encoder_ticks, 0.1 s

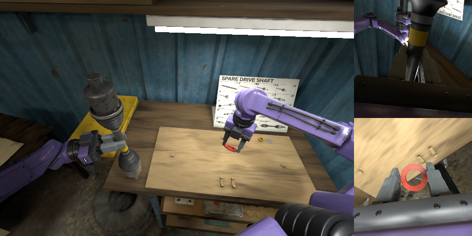R joints 120 94 60 125 -50 -112 -55, 373 -377 200, -5 7 -100, -84 -53 1, 48. L joints 83 47 80 94 23 -61 -94, 492 9 290, -16 -99 1, 99 -16 0, 25. Torso joints 836. Base. Head -23 45. Camera 125 -32 715, 65 -28 -71, -40 -92 0
3413,3121,2735,3467,1474,773,1427,48,2987,2577,2957,3114,2312,1351,983,25,836,0,0,2048,1782,2560

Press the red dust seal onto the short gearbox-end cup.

3455,3020,2766,3481,1516,836,1358,40,2986,2578,2958,3115,2314,1350,982,15,836,0,0,2048,1783,2560
